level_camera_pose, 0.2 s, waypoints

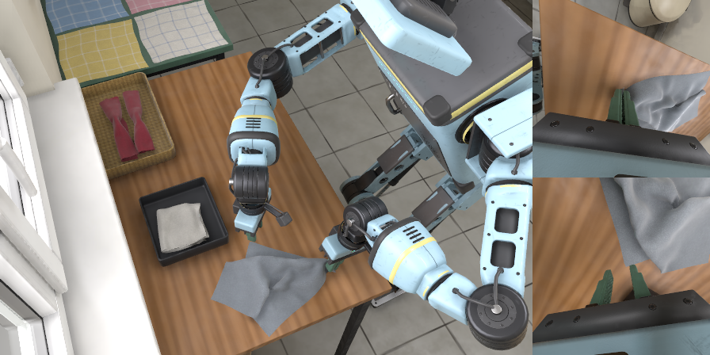R -25 1092 592, 2 100 -1, -36 0 -93, 30. L 160 1117 510, -23 97 -9, -85 -25 -46, 2. Base. Camera 1148, 0 83 56, 100 0 0
R494773398502600499464500407030 L540779378477597491415475454002 B500500500

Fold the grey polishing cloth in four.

R493773397502600499464500407030 L540779378477597491415475454001
